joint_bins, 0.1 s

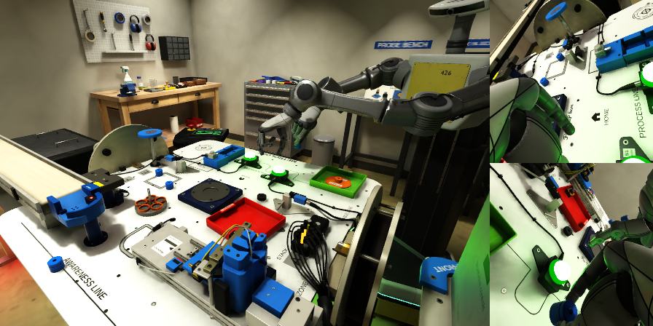R joints 58 41 -57 114 33 -84 37, 679 -104 119, 19 -29 -94, 84 54 1, 12, tips 15 31 134, 16 70 136, 7 47 70, -11 45 61. L joints 76 16 -54 57 53 -64 26, 838 -39 125, 0 0 -100, -88 47 0, 26, tips 14 -22 134, 16 -80 136, 7 -47 80, -11 -44 72. Torso joints 711. Base. Camera 1233 710 450, -34 -85 -40, -93 37 0

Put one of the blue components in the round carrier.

128 128 128 128 128 128 128 0 128 128 128 128 128 128 128 128 127 128 130 127 128 128 128 128 128 128 128 63 128 128 128 128 128 128 128 128 128 128 128 128 128 128 128 128
